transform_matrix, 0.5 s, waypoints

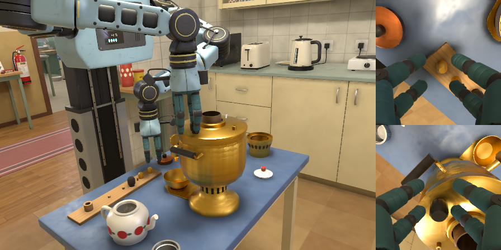R 490 -136 258, 0 1 -100, -74 68 0, 31, tips 19 -23 131, 19 24 131, -19 24 131, -19 -24 131. L 237 -32 70, 0 0 -100, 77 -64 0, 28, tips 19 22 131, 19 -22 131, -19 -22 131, -19 22 131. Base. Camera 910 -620 476, -62 72 -33, 77 64 -6
right matrix: -0.678 -0.735 0.002 0.490 -0.735 0.678 0.006 -0.136 -0.006 0.002 -1.000 0.258; gripper: 0.031; thumb: 0.019 -0.023 0.131; index: 0.019 0.024 0.131; middle: -0.019 0.024 0.131; ring: -0.019 -0.024 0.131
left matrix: 0.638 0.770 0.000 0.237 0.770 -0.638 0.000 -0.032 0.000 0.000 -1.000 0.070; gripper: 0.028; thumb: 0.019 0.022 0.131; index: 0.019 -0.022 0.131; middle: -0.019 -0.022 0.131; ring: -0.019 0.022 0.131
base: 0.000 0.000 0.000

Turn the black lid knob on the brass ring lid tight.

right matrix: 0.410 -0.912 0.000 0.510 -0.912 -0.410 0.004 -0.139 -0.003 -0.001 -1.000 0.257; gripper: 0.032; thumb: 0.019 -0.024 0.131; middle: -0.019 0.023 0.131
left matrix: 0.638 0.770 0.001 0.237 0.770 -0.638 0.001 -0.032 0.001 0.000 -1.000 0.070; gripper: 0.027
